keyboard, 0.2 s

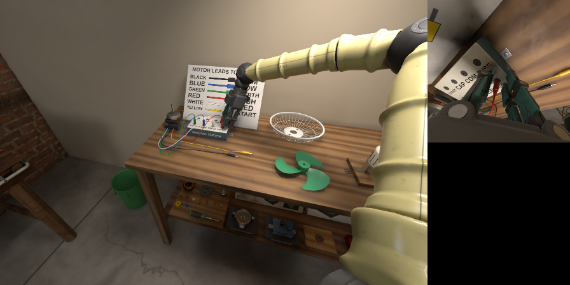R 64 432 727, -31 95 -10, 32 1 -95, 25. Head -21 37. Camera 509, 0 61 80, 100 0 0

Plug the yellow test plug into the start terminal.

> d2 r4 z5
